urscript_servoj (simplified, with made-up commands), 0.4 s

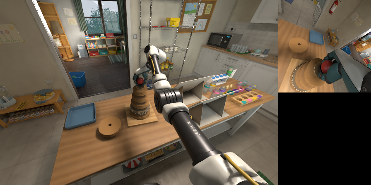R joints 77 12 43 39 -102 -57, 660 -255 322, 0 1 -100, 50 87 1, 32, tips 16 23 124, 22 69 126, 4 70 126, -12 65 122, -27 67 109. Torso joints 389. Base. Head -20 36. Camera 82 -34 706, 75 -28 -60, -34 -94 0
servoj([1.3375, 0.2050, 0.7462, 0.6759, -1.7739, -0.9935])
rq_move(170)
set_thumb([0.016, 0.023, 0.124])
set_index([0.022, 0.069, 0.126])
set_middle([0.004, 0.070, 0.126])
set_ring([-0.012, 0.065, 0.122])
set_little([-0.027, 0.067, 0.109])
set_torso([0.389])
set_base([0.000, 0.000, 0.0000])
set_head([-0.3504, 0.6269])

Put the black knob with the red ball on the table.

servoj([1.2981, 0.3185, 0.8513, 0.7074, -1.7903, -0.8926])
rq_move(209)
set_thumb([0.016, 0.044, 0.118])
set_index([0.021, 0.056, 0.122])
set_middle([0.004, 0.064, 0.124])
set_little([-0.027, 0.066, 0.109])
set_base([0.000, 0.000, 0.0002])
